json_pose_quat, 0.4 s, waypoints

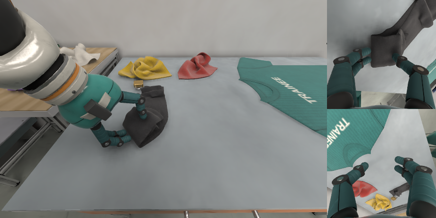R 410 -360 360, 0 1 -100, -82 58 1, 60, tips 0 -39 146, 12 38 147, -12 38 147. L 363 62 193, 27 -34 -90, 58 -69 44, 47, tips 0 33 145, 12 -31 146, -12 -32 146. Base. Head -3 43. Camera 191 -4 404, 73 -4 -68, -5 -100 0
{"right": {"position": [0.410, -0.360, 0.360], "rotation": [0.002, -0.461, 0.887, 0.004], "gripper": 0.060, "thumb": [0.000, -0.039, 0.146], "index": [0.012, 0.038, 0.147], "middle": [-0.012, 0.038, 0.147]}, "left": {"position": [0.363, 0.062, 0.193], "rotation": [0.214, 0.916, 0.331, 0.071], "gripper": 0.047, "thumb": [0.000, 0.033, 0.145], "index": [0.012, -0.031, 0.146], "middle": [-0.012, -0.032, 0.146]}, "base": [0.000, 0.000, 0.000], "head": [-0.050, 0.751]}

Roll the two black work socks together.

{"right": {"position": [0.411, -0.360, 0.360]}, "left": {"position": [0.365, 0.062, 0.183], "gripper": 0.048, "index": [0.012, -0.032, 0.146]}}
